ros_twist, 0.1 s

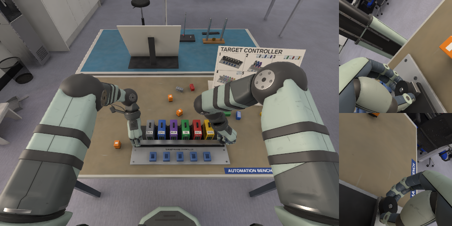R 449 -245 873, 0 5 -100, -40 -92 -5, 22, tips 9 21 104, 20 55 105, 8 57 105, -8 36 47. L 451 144 873, 0 -7 -100, 99 15 -1, 21, tips 20 -24 104, 18 -59 105, 5 -56 105, -9 -37 46. Base. Head 0 53. Camera 134 -3 1493, 60 0 -80, 0 -100 0

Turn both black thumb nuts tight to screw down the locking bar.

right_twist: {linear: {x: 0.000, y: 0.000, z: 0.000}, angular: {x: 0.00, y: 0.00, z: 0.00}}
right_gripper: {position: 0.006}
right_thumb: {thumb_x: 0.000, thumb_y: 0.000, thumb_z: 0.000}
right_index: {index_x: 0.000, index_y: 0.000, index_z: 0.000}
right_middle: {middle_x: 0.000, middle_y: 0.000, middle_z: 0.000}
right_ring: {ring_x: 0.000, ring_y: 0.000, ring_z: 0.000}
left_twist: {linear: {x: -0.001, y: 0.001, z: -0.005}, angular: {x: 0.00, y: -0.02, z: -0.10}}
left_gripper: {position: 0.006}
left_thumb: {thumb_x: 0.000, thumb_y: 0.000, thumb_z: 0.000}
left_index: {index_x: 0.000, index_y: 0.000, index_z: 0.000}
left_middle: {middle_x: 0.000, middle_y: 0.000, middle_z: 0.000}
left_ring: {ring_x: 0.000, ring_y: 0.000, ring_z: 0.000}
cmd_vel: {linear: {x: 0.000, y: 0.000}, angular: {z: 0.00}}
head: {pan: 0.00, tilt: 0.00}
